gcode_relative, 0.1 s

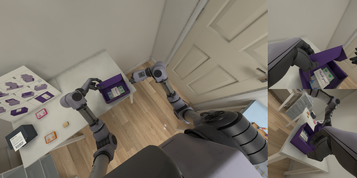R 445 -178 934, 36 20 -91, 6 97 24, 29, tips 15 25 124, 22 69 125, 5 69 125, -11 41 66, -27 37 59. L 532 56 973, -17 -69 -71, -97 24 0, 20, tips 18 -27 124, 22 -61 125, 5 -62 124, -12 -42 58, -28 -40 53. Base. Camera 205 -27 1583, 27 -16 -95, -52 -86 0

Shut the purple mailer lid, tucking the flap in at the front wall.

T1 G91 G1 X0.0 Y0.0 Z0.0 A0.0 B0.0 C0.0 S29.7
T2 G91 G1 X-10.6 Y1.6 Z-9.8 A-1.5 B-6.9 C0.2 S19.0
T2 M100 (ring) 0.1 0.5 2.5
